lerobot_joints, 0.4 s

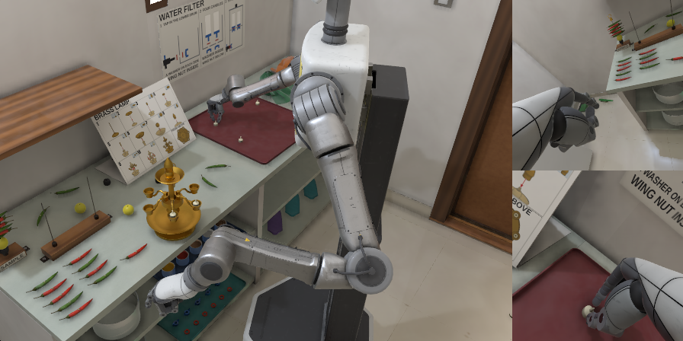R joints 10 52 -32 67 28 -31 49, 565 -627 36, 0 0 -100, 91 -40 0, 5, tips 16 35 135, 17 65 136, 7 47 80, -11 43 71. L joints -31 39 19 126 39 -63 12, 344 561 204, 0 0 -100, -99 -17 0, 0, tips 27 -85 102, 31 -119 131, 6 -43 70, -11 -41 64. Torso joints 916. Base. Camera 26 1246 1189, 14 -79 -60, -98 -20 2
{"right_j1.pos": 10.2, "right_j2.pos": 52.0, "right_j3.pos": -31.7, "right_j4.pos": 67.2, "right_j5.pos": 28.0, "right_j6.pos": -31.3, "right_j7.pos": 48.5, "right_grip.pos": 4, "right_thumb_x.pos": 16.0, "right_thumb_y.pos": 35.2, "right_thumb_z.pos": 134.6, "right_index_x.pos": 16.9, "right_index_y.pos": 65.3, "right_index_z.pos": 136.2, "right_middle_x.pos": 6.7, "right_middle_y.pos": 46.8, "right_middle_z.pos": 80.2, "right_ring_x.pos": -10.6, "right_ring_y.pos": 43.4, "right_ring_z.pos": 71.1, "left_j1.pos": -31.0, "left_j2.pos": 38.9, "left_j3.pos": 19.4, "left_j4.pos": 125.9, "left_j5.pos": 38.6, "left_j6.pos": -62.8, "left_j7.pos": 11.9, "left_grip.pos": 0, "left_thumb_x.pos": 27.2, "left_thumb_y.pos": -85.2, "left_thumb_z.pos": 101.9, "left_index_x.pos": 31.4, "left_index_y.pos": -118.5, "left_index_z.pos": 131.4, "left_middle_x.pos": 5.6, "left_middle_y.pos": -43.3, "left_middle_z.pos": 70.1, "left_ring_x.pos": -10.6, "left_ring_y.pos": -40.7, "left_ring_z.pos": 63.8, "t1.pos": 915.5, "forward.pos": 0.0, "left.pos": 0.0, "turn_left.pos": 0.0}

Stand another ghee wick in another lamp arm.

{"right_j1.pos": 10.3, "right_j2.pos": 51.5, "right_j3.pos": -31.6, "right_j4.pos": 66.4, "right_j5.pos": 27.5, "right_j6.pos": -30.8, "right_j7.pos": 48.5, "right_grip.pos": 0, "right_thumb_x.pos": 17.7, "right_thumb_y.pos": 44.3, "right_thumb_z.pos": 134.6, "right_index_x.pos": 17.9, "right_index_y.pos": 55.8, "right_index_z.pos": 135.2, "right_middle_x.pos": 6.6, "right_middle_y.pos": 46.8, "right_middle_z.pos": 80.2, "right_ring_x.pos": -10.5, "right_ring_y.pos": 43.5, "right_ring_z.pos": 70.9, "left_j1.pos": -31.0, "left_j2.pos": 38.9, "left_j3.pos": 19.5, "left_j4.pos": 125.9, "left_j5.pos": 38.6, "left_j6.pos": -62.8, "left_j7.pos": 11.9, "left_grip.pos": 0, "left_thumb_x.pos": 26.9, "left_thumb_y.pos": -84.7, "left_thumb_z.pos": 102.7, "left_index_x.pos": 31.2, "left_index_y.pos": -117.9, "left_index_z.pos": 131.4, "left_middle_x.pos": 6.3, "left_middle_y.pos": -43.0, "left_middle_z.pos": 68.8, "left_ring_x.pos": -10.6, "left_ring_y.pos": -40.6, "left_ring_z.pos": 64.5, "t1.pos": 915.6, "forward.pos": 0.0, "left.pos": 0.0, "turn_left.pos": 0.0}
